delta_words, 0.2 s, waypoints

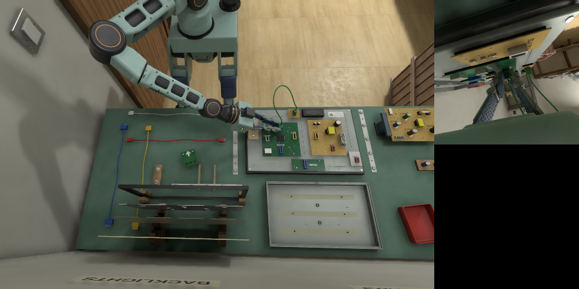R 180 823 391, 86 50 -2, 2 0 100, 15. Base. Camera 880, -5 93 36, 100 5 0

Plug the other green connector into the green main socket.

R left 1 up 1 away 1 tipaway 0 open 13 B500500500
